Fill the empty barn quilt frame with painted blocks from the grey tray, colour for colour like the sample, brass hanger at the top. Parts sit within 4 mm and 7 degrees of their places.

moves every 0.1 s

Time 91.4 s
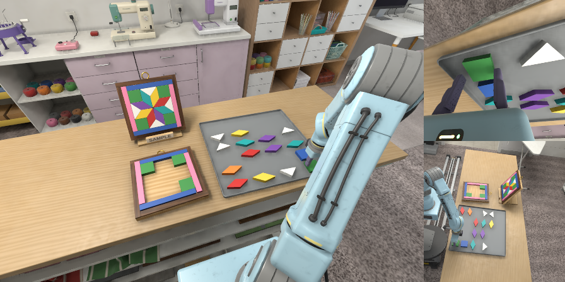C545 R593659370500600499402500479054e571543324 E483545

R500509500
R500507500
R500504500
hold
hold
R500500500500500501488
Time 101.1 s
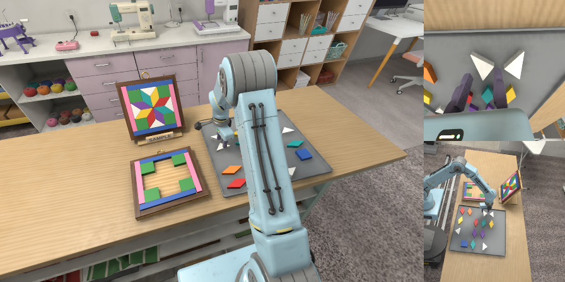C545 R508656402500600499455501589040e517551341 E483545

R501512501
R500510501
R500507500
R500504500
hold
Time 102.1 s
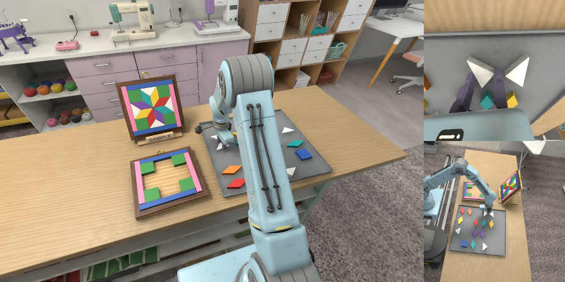C545 R508661402500600499455501589033e517553343 E483545

hold
hold
R500492500500500500490
R500483499
R497476496
R493474492500500499500
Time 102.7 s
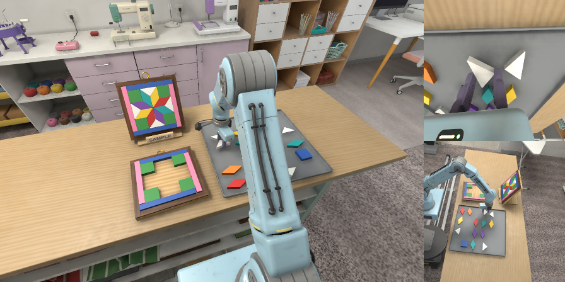C545 R508656402500600499455501589032e517550340 E483545

R485477481499501499500
R476481469498502499500
R467488459497502499500
R463495454497503499500
R461499451497503499500
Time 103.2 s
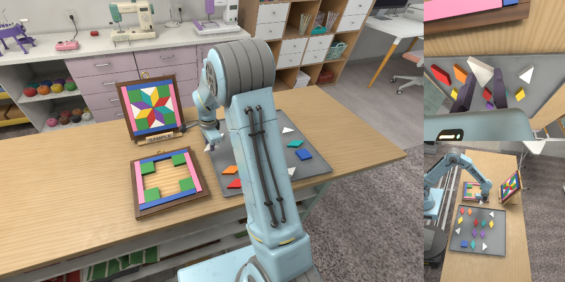C545 R494646384502600496458504591032e510541326 E483545

R460500450497503499500
R460502451497502499500
R461504452496502499500
R462506452496503499500
R464508455497503499500e484499485
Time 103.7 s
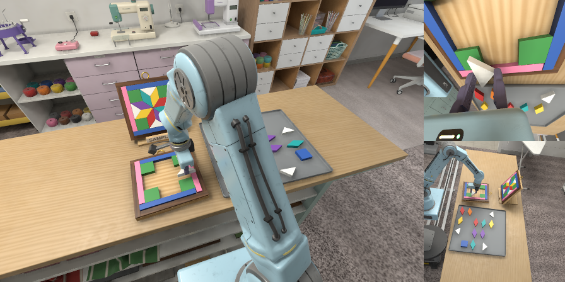C545 R473648357504599490463511592032e500537313 E483545

R470508462498502499500
R478507472498501500500
R487505485
R494504494499500500500
R498502498
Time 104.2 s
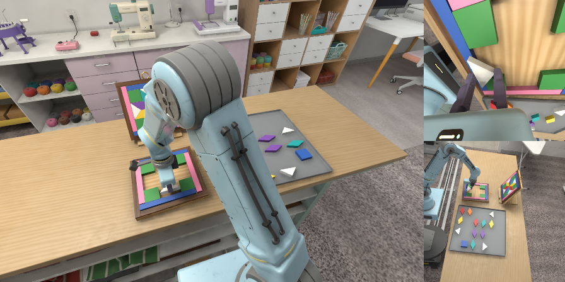C545 R462651344504599487465513593032e494537310 E483545

hold
hold
hold
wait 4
R500503500
R500505499
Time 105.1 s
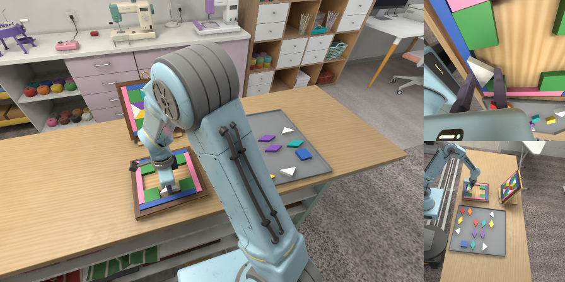C545 R462652344504599487465513593032e494538310 E483545

R500507499
R500508499
R500509500
R500508500
R500505499
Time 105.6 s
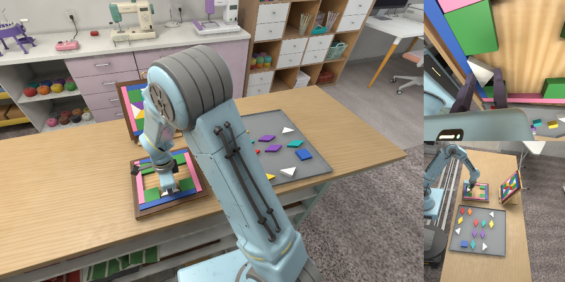C545 R462656343504599487465514593032e492539312 E483545

R500502499
R500501500
hold
hold
hold
R500500500500500500510
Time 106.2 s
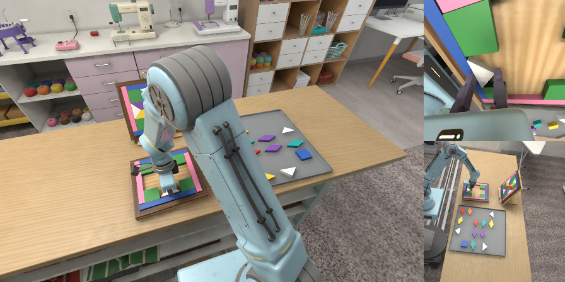C545 R462657343504599487465514593032e492540312 E483545

R500500500500500500507
hold
hold
hold
hold
R500494500
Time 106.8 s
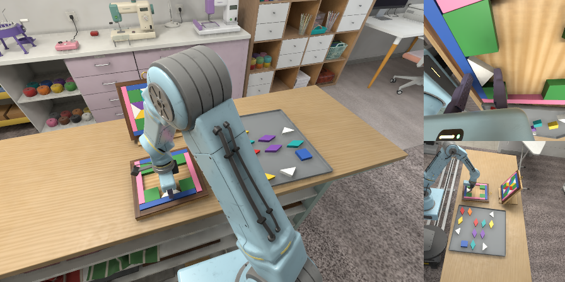C545 R462656343504599487465514593040e492540312 E483545

R501488501
R504484503
R508482506
R519484513501501500500
R531487521
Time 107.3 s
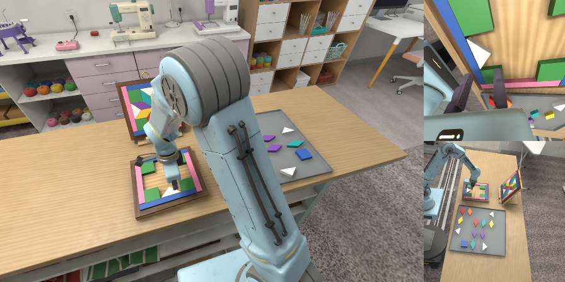C545 R468648347504599488466513593040e497536309 E483545

R542493528501501501500
R547496533
R550499534502500500500
R550500535502500500500
R550500534
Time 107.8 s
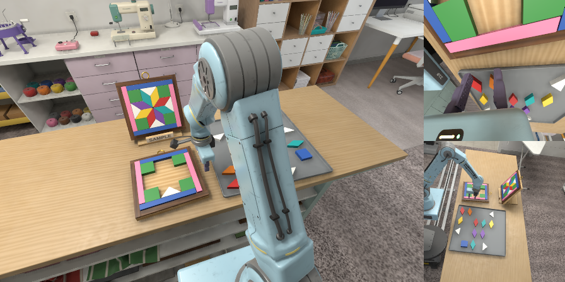C545 R491646364503599490466510593040e509535316 E483545

R550500534501501500500
R550500534502501500500
R550500534502501500500e525506519
R550500534
R549500534502500500500
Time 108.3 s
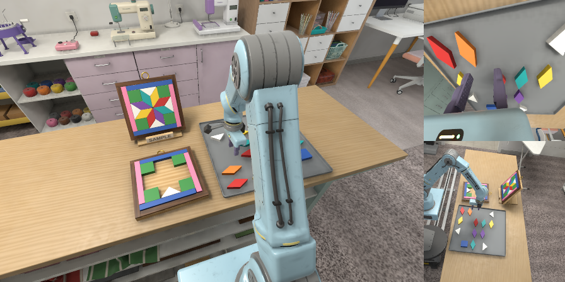C545 R521646385502600492467508594040e522538327 E483545

R549500534502500500500
R550499534502501500500
R550499534502501500500
R550500534
R551501534502501500500
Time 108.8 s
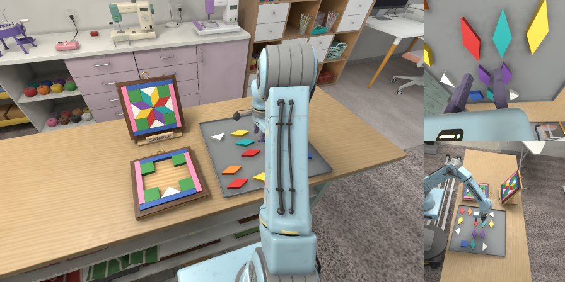C545 R549646404501600495468505595040e534546339 E483545

R550501534
R549503533502500500500
R549508534502500501500
R548512533502501501500
R546514532
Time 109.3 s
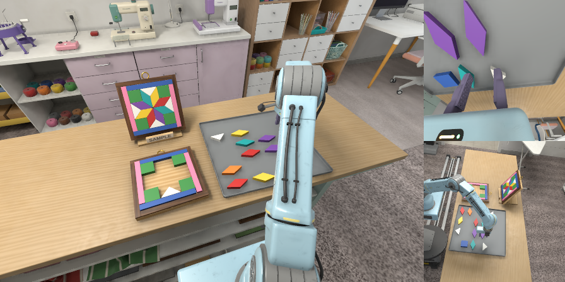C545 R575650422500600498469502595040e550562351 E483545

R537515526
R527513518502500500500
R516510511
R507507505
R500504502
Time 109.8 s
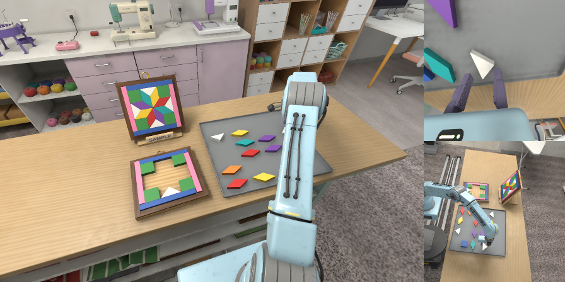C545 R586656429500600499469501595040e558575358 E483545

hold
hold
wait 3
R500505500
R500510500
R500512500
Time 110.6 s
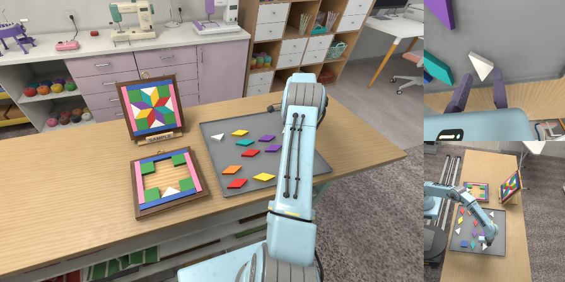C545 R586658429500600500469500595040e558576358 E483545

R500510499
R500507499
R500504500
hold
hold
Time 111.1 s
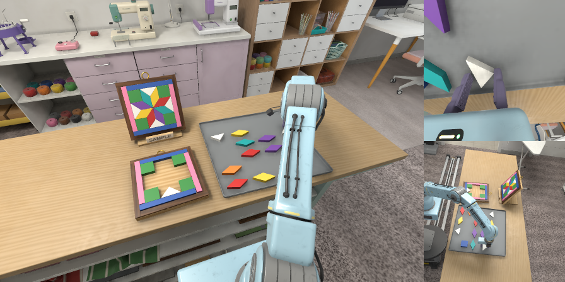C545 R586662429500600499469500595040e558578359 E483545

R500500500499500500487
hold
R500500500500500500500
R500500500
hold
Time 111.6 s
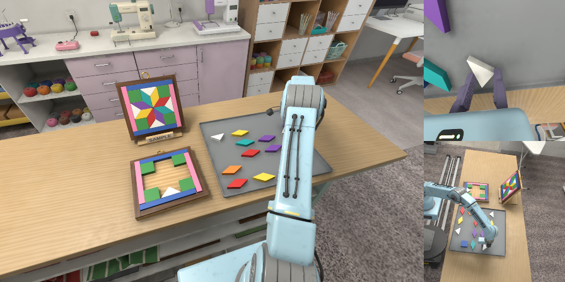C545 R585662429500600499469501595033e558578359 E483545

hold
R500500500500500500490
hold
hold
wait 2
R500492500
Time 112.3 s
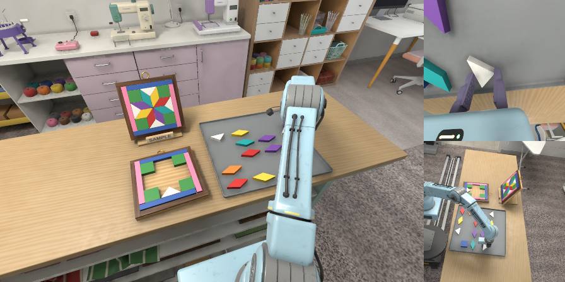C545 R585662429500600499469501595032e558578359 E483545

R499483499
R496473497500499500500
R491470494500496500500
R480472488499492500500
R468478481499488499500e485466482
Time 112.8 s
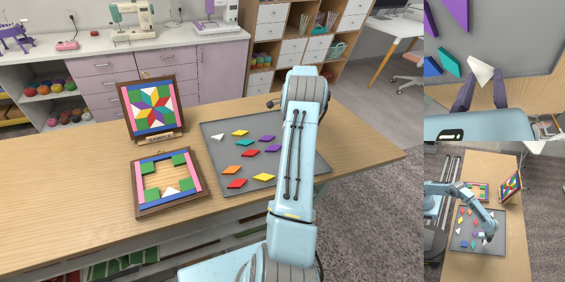C545 R581649426500600499463501593032e555568355 E483545

R458486475499484499500
R452493471498481499500
R449498470498479499500
R448499470499480499500
R448500470499480499500
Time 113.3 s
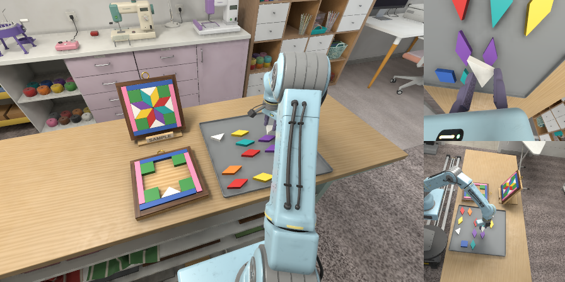C545 R555644411503600498433503574032e543550342 E483545

R448500470498479499500
R448500470498479499500
R449500470499480499500
R448500469499480499500
R449500470499480499500
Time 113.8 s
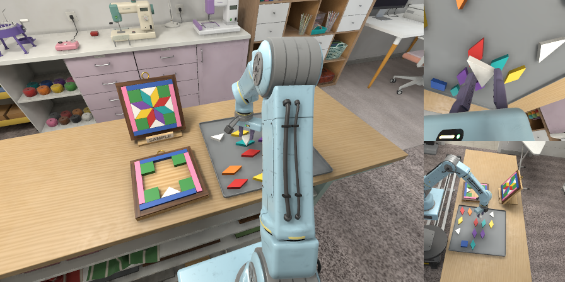C545 R527644394506600497410506543032e531541332 E483545

R449500470499480499500
R449501470499480499500
R449500470499480498500
R448501470500479498500
R448503470500479499500
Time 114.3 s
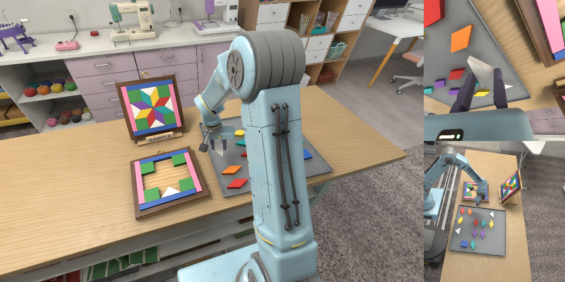C545 R499644377509600499401509505032e519536323 E483545

R450506471500480499500
R451508472500481499500e479502495
R453510473500482499500e479504497
R462510478500485499500e480505499
R471509484500489499500
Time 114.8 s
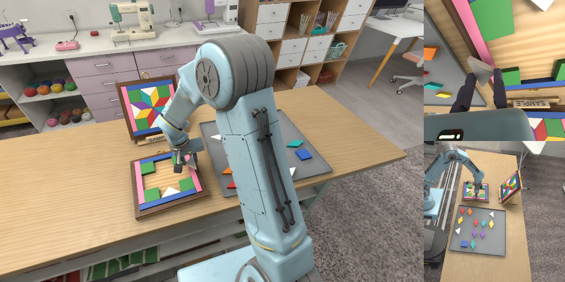C545 R474649362511599503405511471032e507538320 E483545

R484507491500494500500
R493505496500497500500
R498502499
hold
R500500500
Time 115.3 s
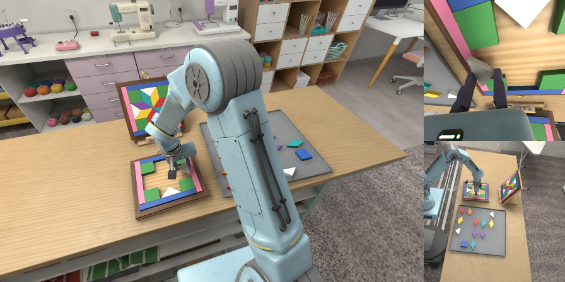C545 R469651359511599503407512465032e504539320 E483545

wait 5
R500503500
R500505500499499501500
R500507500
R501508500
R501509500
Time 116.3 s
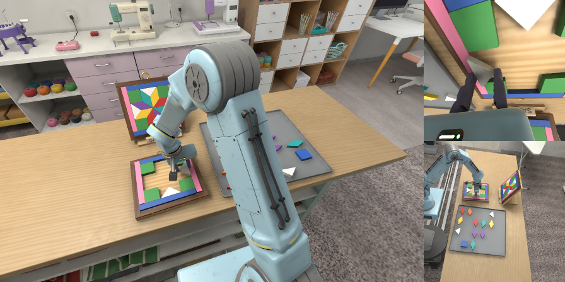C545 R469654359510599503407511464032e503540322 E483545

R501508500
R501505500
R500503500
hold
hold
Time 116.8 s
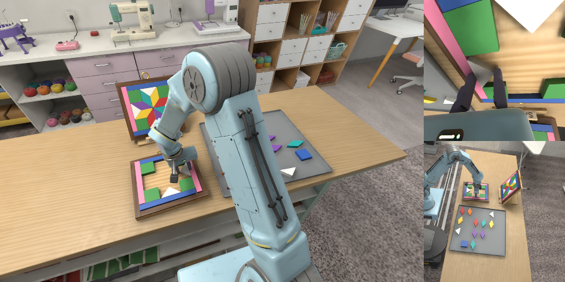C545 R470657359510599503407511464032e502541323 E483545

hold
R500500500500500500510
R500500500500500500507
hold
hold
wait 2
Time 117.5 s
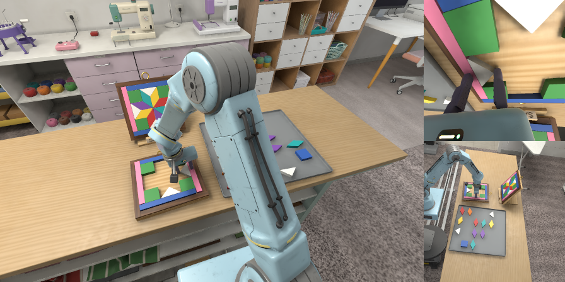C545 R470657359510599503407511464040e502541323 E483545

R500494500
R500488500
R503485499500499500500
R509486499500497500500
R523487500500491500500
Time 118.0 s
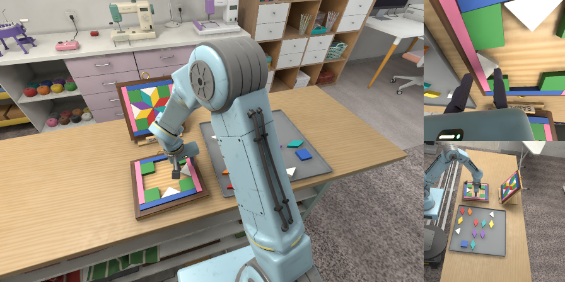C545 R473650359510599503409511460040e506538320 E483545

R537490500500486501500
R548494500499482501500
R554497499499479501500
R557499499499478501500
R558500499499478501500
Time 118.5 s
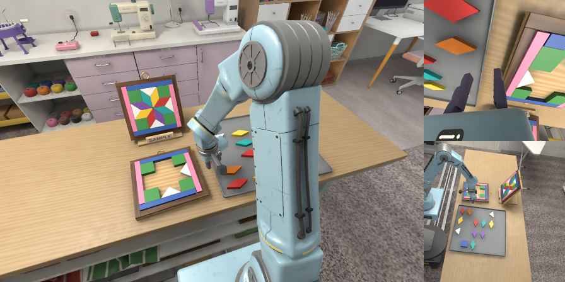C545 R498648359506600505427508433040e523532316 E483545

R557500500499478501500
R559500499499477501500
R559500499498477501500
R557501499498478500500
R558501499498477500500
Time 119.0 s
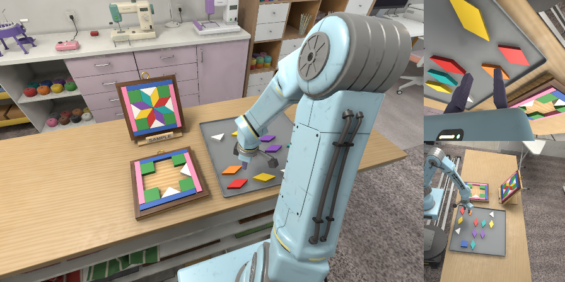C545 R532648359502600504465504406040e543529313 E483545

R559501498498477500500e541503492
R559503498498478500500
R559506498498478500500
R558509499498477500500
R553511499498479500500
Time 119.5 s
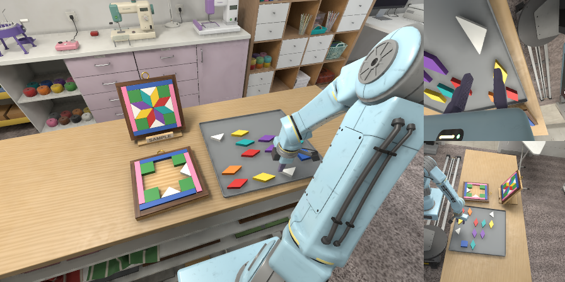C545 R561650359500600501503501400040e565533310 E483545

R544512499498483500500
R533511499499487500500
R518508500500493500500
R508506500500497499500
R503503500
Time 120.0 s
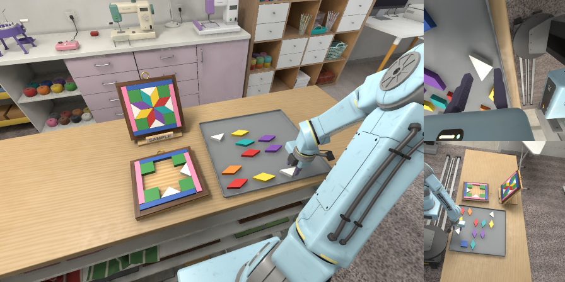C545 R576656359500600499524499403040e576538311 E483545

hold
R500500500
hold
hold
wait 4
R498505500500500501500
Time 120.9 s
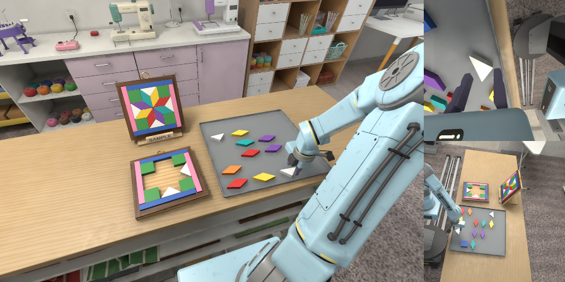C545 R576656359500600499523499403040e576538311 E483545

R497509501
R498511501
R499509500
R500506500
R500503500
